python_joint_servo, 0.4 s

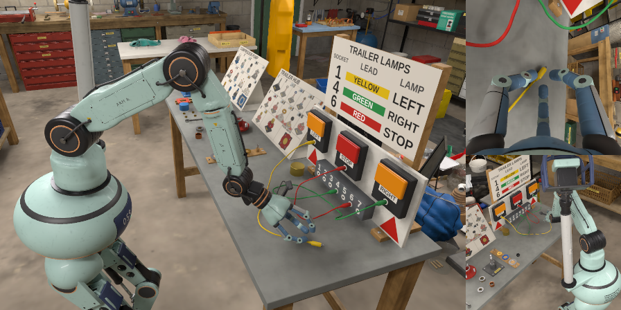R joints 4 48 110 14 -42 57, 632 -93 859, 80 -23 -55, 2 -91 41, 23, tips 0 -20 147, 17 10 146, -17 10 147. Torso joints 288. Base. Camera 430 -835 1545, -2 87 -50, 100 2 1
arm.servo_j([0.076, 0.829, 1.925, 0.251, -0.725, 0.988])
arm.gripper.move(0.023)
arm.move_thumb(0.000, -0.020, 0.147)
arm.move_index(0.017, 0.010, 0.146)
arm.move_middle(-0.017, 0.010, 0.147)
torso.move(0.288)
base.move(0.000, 0.000, 0.000)

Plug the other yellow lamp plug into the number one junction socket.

arm.servo_j([0.077, 0.840, 1.904, 0.264, -0.716, 0.980])
arm.move_index(0.017, 0.010, 0.147)
